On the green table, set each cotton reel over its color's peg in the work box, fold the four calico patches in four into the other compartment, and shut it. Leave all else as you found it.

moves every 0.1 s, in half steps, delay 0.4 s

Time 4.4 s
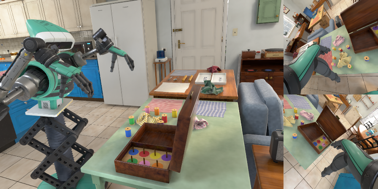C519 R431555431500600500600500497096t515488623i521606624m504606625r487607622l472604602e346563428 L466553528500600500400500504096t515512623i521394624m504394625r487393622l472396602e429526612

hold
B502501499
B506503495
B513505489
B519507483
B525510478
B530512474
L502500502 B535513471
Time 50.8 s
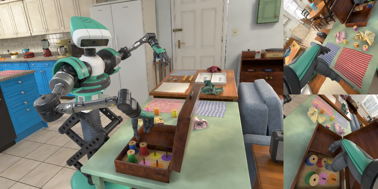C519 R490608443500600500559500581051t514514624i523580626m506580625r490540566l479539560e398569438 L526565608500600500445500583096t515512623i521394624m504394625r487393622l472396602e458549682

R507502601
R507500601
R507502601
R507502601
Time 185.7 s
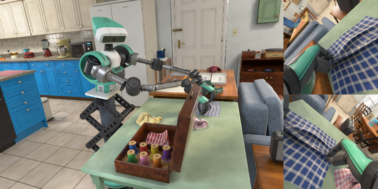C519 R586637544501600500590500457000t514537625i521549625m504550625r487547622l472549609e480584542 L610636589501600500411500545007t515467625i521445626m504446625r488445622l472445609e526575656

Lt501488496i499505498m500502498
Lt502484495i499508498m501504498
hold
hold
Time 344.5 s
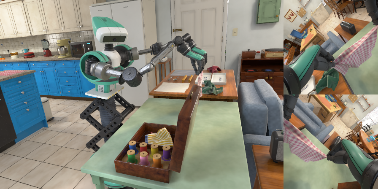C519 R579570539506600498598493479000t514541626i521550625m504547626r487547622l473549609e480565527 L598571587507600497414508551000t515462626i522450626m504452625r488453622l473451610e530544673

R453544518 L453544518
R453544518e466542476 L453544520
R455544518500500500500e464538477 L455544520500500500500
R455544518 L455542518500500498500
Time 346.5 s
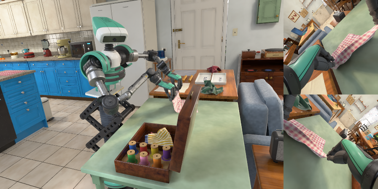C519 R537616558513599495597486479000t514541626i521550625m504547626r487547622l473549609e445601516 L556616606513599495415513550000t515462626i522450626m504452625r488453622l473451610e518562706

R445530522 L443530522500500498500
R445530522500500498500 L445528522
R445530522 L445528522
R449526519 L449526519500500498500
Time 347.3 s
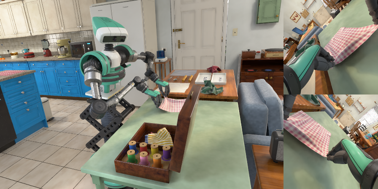C519 R514629567515599494596484479000t514541626i521550625m504547626r487547622l473549609e427606514 L533629615515599494415516550000t515462626i522450626m504452625r488453622l473451610e510567715

R497502503500500500500
hold
hold
hold
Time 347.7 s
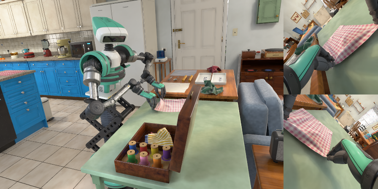C519 R507633570516598494596483479000t514541626i521550625m504547626r487547622l473549609e422606513 L527633618516599494415517550000t515462626i522450626m504452625r488453622l473451610e507569716

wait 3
R494500501500502502500 L498500500500502500500
R486502503503504505500 L496500499500504502500
R480502504504506509500 L496500499503506503500
R478504505504508511500 L495498497503506505500
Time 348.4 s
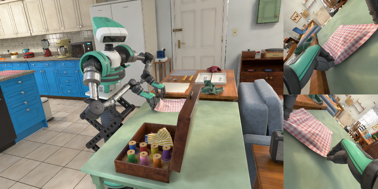C519 R507633570516598494596483479000t514541626i521550625m504547626r487547622l473549609e422606513 L527633618516599494415517550000t515462626i522450626m504452625r488453622l473451610e507569717

R477504505504510511500 L497500497504506507500
R475504505506510511500 L497502495504506507500
R477502505506508511500 L497502497504506507500
R481502506504506509500 L497500497503504505500e507490496
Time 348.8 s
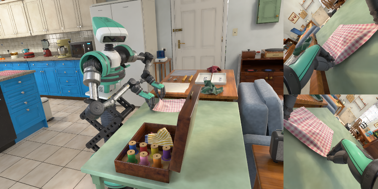C519 R504633570511599495596488476000t514541626i521550625m504547626r487547622l473549609e422607514 L526633617514599494416515553000t515462626i522450626m504452625r488453622l473451610e507569717

R485502505502506508500 L499500496503504503500
R488502502501504506500 L500500498501504504500
R494500501501502504500 L498502500
hold
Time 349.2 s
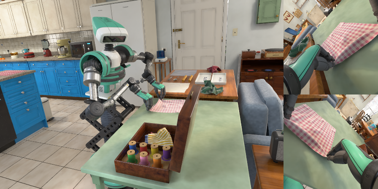C519 R499634571504600499595496469000t514541626i521550626m504547626r487547622l473549609e421608516 L525634617508600496418509556000t515462626i522450626m504452626r488453622l473451610e508568716

R500500500
hold
hold
hold
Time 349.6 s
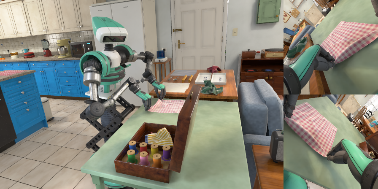C519 R497634572500600500594500467000t514541626i521550626m504547626r487547622l473549609e421609517 L525634616506600497419507558000t515462626i522450626m504452626r488453622l473451610e508567716

hold
R500500500502500502500 L498504500503496503500
R498500498503500503500 L498510500504492507500
R498502498 L498512500504490507500
R498502500501500504500 L498512502504490507500
L497508503501494506500
hold
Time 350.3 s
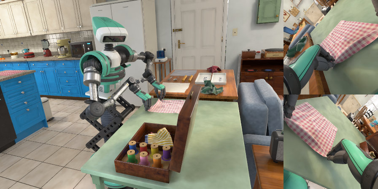C519 R497634572499600500594501467000t514541626i521550626m504547626r487547622l473549609e421609517 L525635617505600498418505557000t515462626i522450626m504452626r488453622l473451610e509567715

hold
hold
Lr500499500l500499500
R498500500t502510497i500497499m500502499r500504500l499504500 Lt501492497i499502499m500497500r499494501l499495500
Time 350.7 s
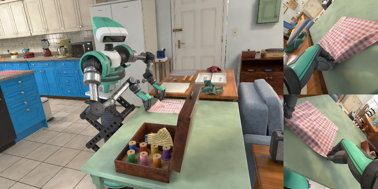C519 R497635572497600501594503467000t514541626i521550626m504547626r487547622l473549609e421609517 L524637617500600500415500552000t515462626i522449626m504452625r488453622l473451610e510568714

R496500501500500502500t501497499i500507501m500510500r500511500l499511501 L497502503t500505499i499487502m500487501r499487501l498485501
R494500501t501489499i500508499m500514500r500514501l500516500 L495502503t500515499i500481500m500482500r499475502l499479500
R494498501502500502500t501488498i500513500m500513500r501509500l500513500 L495500503t500518500i499481500m500479500r500483499l500485500
R494500501503500503500t501490499i500515500m500508500r500508499 L495502503t500512500i499483498m500487500r501490498l501492499
R496500501t500496500i500508500 L495500503t500504500i499488498m500494500r501497499l501495499
R497500503i500501499 L495500503r500498500
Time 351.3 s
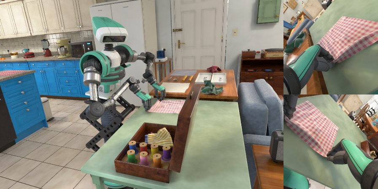C519 R496635572496600501594504467000t514540625i521552626m504553625r487555622l472557610e421609517 L524637617500600500415500552004t515463625i522445626m504445626r487444623l471441610e510568714

R495498503500500502500i500498499 L495500503i500501501
R495500503i500499500 L495500503i500505501l500499500
R494500501500500502500 L495500505m501500500
R494500501500500502500 L493500506
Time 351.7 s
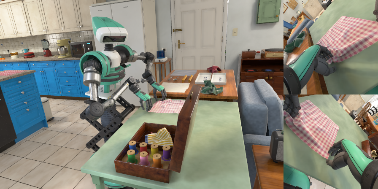C519 R495635573495600502594506467021t515529624i521566626m504564625r487565621l472566610e421609517 L522637618500600500415500552037t515478625i521424624m504429625r488429622l472428609e509568714

R495498503500500502500 L493500504
R495500503500500502500 L494500501
R496500501500500502500 L496500501
hold
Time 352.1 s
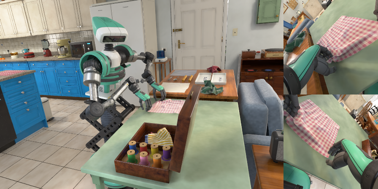C519 R494635573493600503594507467020t515529624i521564625m504564625r487565621l472567610e421610517 L521637619500600500415500552035t515477625i521428625m504428625r487428622l472426609e509568715

hold
Lm499500500
Lt500501499
hold
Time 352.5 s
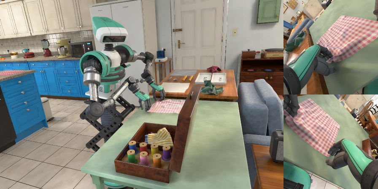C519 R493635573492600503594509467020t515529624i521564625m504564625r487565621l472567610e420610518 L520637619500600500415500552034t515477625i521428625m505428625r487428622l472426609e508568716

R500498500 L500498500
R500486500503500503500 L502490500500500502500
R502474500504498507500 L504482499501500504500
R510462498504498509500e535498503 L504484499t500499501
R514456497504496509500 L502492500
R510470498
R502488500 L500498500
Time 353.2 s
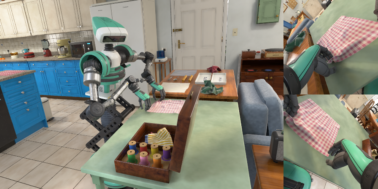C519 R493633573490599504594510467020t515529624i521564625m504564625r487565621l472567610e421610518 L520636619499600500415499552035t515478624i521428625m504429625r487428622l472426609e508568716

R498498500500500502500
hold
hold
R508496498500498498500t500498500i500503500m500503500r500502500l501503499 L502500502502500502500t500496500i500502500m500503500r500503500l500503500
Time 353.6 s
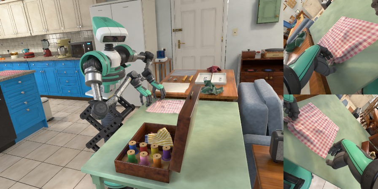C519 R495626573485599506594516470020t515529624i521564625m504564625r487565621l472567610e428609519 L521634619498600500415499552034t515477625i521428625m504429625r487428622l472426609e508567716

R514492497500496498500t500492500i500508500m500509500r500508500l501508499 L503498503503502503500t500495500i500504500m500505500r500505500l500505500
R522488495500494498500t500487500i500513500m500513500r500512500l500513500 L503496505501502506500
R528486496502492498500t500489500m500511500r500511500l500510500 L504496507502502508500t500499500i500501500m501500500
R530486496501490496500i500506500l500506500 L506496507504502507500t500495499i500501500m500501500
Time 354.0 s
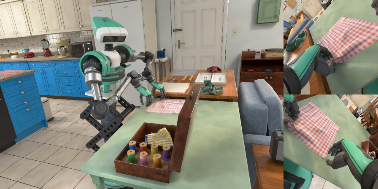C519 R494626573484599506594517470020t515529624i521564625m504564625r487565621l472567610e428610519 L521634619498600500415498552034t515477625i521428625m504429625r487428622l472426609e508567716

R529488494501490496500 L506496507504502507500t500500499i500502500m500501500
R529488492499492496500 L506496507504502507500t500501500
R529490492499494496500 L506496509504502507500
R529490492499494494500 L506496509504502507500
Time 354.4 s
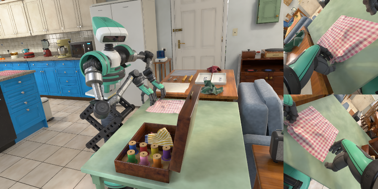C519 R499624572486599506596515475045t515517625i521577625m504577625r487578621l472579609e431609519 L521633620494600502416494553026t515473625i521432625m504432625r487433622l472431609e508565717

R530490489499494494500 L506498507502502508500
R530492489499494496500 L503504505501500506500
R529492492499494496500 L501508504503500503500
R527492492499494496500 L500510502503500503500
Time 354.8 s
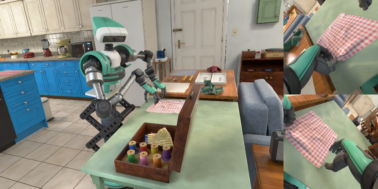C519 R506622571488599504597512480048t515516625i521578625m504579625r487579621l472581609e434608518 L523633622488599505417488554024t515473624i521434625m504434625r487433622l472431609e508564717

R525492493499494496500 L500508500
R519494494499496496500 L500506500
R514496497 L500504500
R506498499500498498500
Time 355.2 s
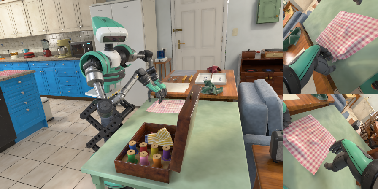C519 R512620569492600503598509484048t515516625i521578625m504579625r487579621l472581609e437606518 L523634623485599507418484555025t515473624i521434625m504434625r487433622l472431609e507563718

R502498500
hold
hold
hold
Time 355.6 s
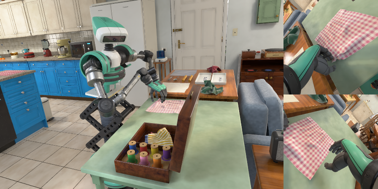C519 R516619568493600503599507487048t515516625i521578625m504579625r487579621l472581609e438606517 L523635623484598507418483554025t515473624i521434625m504434625r487433622l472431609e508564717

L498500498500500498500t500495500i500504500m500505500r500505500l500505500
L497502497497500497500
L497502497497500497500t500495500i500504500m500505500r500506500l500505500
L497502497499500496500t500495500i500504500m500505500r500506500l500505500
L497502497499500496500t500496500i500504500m500505500r500506500l500505500
L497502497499500496500t500495500i500504500m500505500r500506500l500505500
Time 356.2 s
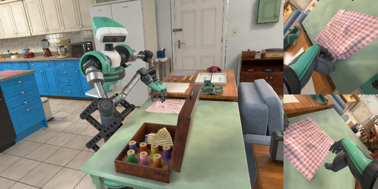C519 R516619568494600502599506487048t515516625i521578625m504579625r487579621l472581609e438605517 L523635623484599507418483554022t515472624i521435625m504435625r487434622l472432609e508564717

Lt500495500i500504500m500505500r500506500l500505500
Lt500495500i500504500m500505500r500506500l500505500
L500500500t500495500i500505500m500505500r500506500l500505500
Lt500495500i500505500m500506500r500505500l500505500
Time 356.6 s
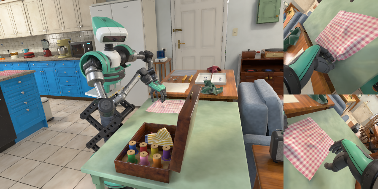C519 R516619568494600502599506487048t515516625i521578625m504579625r487579621l472581609e438605517 L523636622487599506417486555010t515465625i521440625m504442625r487442622l472440609e508565717

Lt500494500i500505500m500505500l500505500
Lt500494499i500506499
Lt500493499i500508498
Lt500492497i500506498m500503498
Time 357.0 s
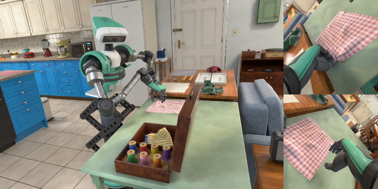C519 R516619568494600502599506487048t515516625i521578625m504579625r487579621l472581609e438605517 L523636622488599505417487555000t515460625i521445625m504448626r487450622l472446609e508565717

Lt501486496i499509497m501504498
Lt501482494i499510496m501504498
hold
hold
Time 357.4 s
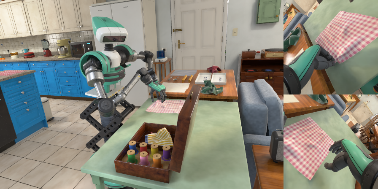C519 R516619568494600502599506487048t515516625i521578625m504579625r487579621l472581609e438605517 L523636622488599505417487555000t515459626i521446627m504452626r487453622l472451609e508565717

L497500503
L495500503500500502500
L491500506501500506500
L489498506501500506500
L488498509503500505500
